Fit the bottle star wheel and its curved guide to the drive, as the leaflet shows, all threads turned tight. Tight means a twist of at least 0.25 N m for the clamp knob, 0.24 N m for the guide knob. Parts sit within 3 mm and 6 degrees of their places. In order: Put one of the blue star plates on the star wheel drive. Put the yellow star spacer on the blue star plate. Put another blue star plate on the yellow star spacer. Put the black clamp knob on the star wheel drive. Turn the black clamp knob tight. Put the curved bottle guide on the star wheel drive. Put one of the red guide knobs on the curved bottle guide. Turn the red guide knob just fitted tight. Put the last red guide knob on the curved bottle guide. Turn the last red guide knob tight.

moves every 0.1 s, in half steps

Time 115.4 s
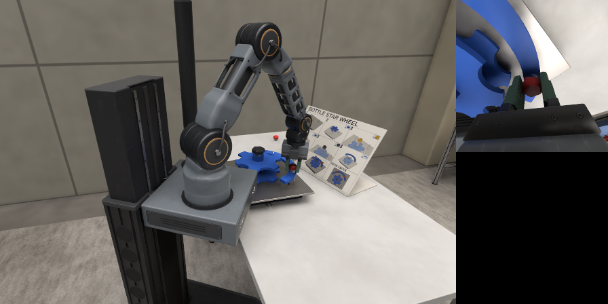C525 R562623470499600500591501459030e520506440

R499504499500592500510
R499504499500558500509
R499504499500524500500
hold
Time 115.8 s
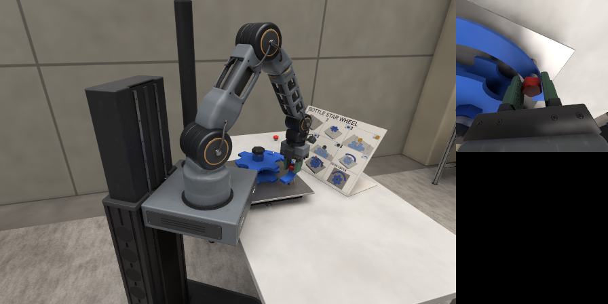C525 R562623469499600500571500430038e520506440

R500502500500502500500
hold
hold
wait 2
R501500499500468500500
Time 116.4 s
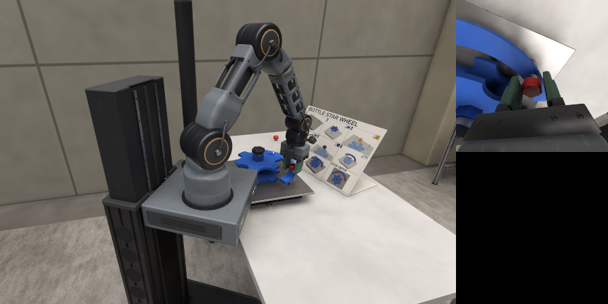C525 R562623470499600500571500430039e520506440

R501500499500432500500
R501500499500406500500
R500500500500394500500
R500498500500388500500
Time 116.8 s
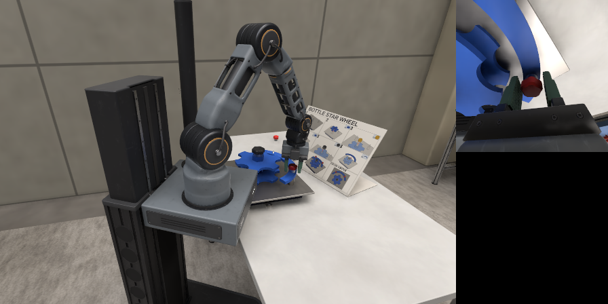C525 R563623469499600499599501485039e520506440

R503498500500386500500
R503500500500384500500
R500500500500384500500
R500500500500386500500
